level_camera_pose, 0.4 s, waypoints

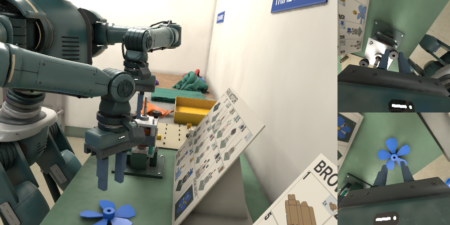R -90 324 579, 1 100 1, -60 1 -80, 36. L -80 247 831, 0 100 0, -99 0 -15, 25. Base. Camera 421, 3 27 96, 99 -11 0
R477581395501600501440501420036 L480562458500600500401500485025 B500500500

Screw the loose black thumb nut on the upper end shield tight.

R478581395 L480562458501600500401501485035
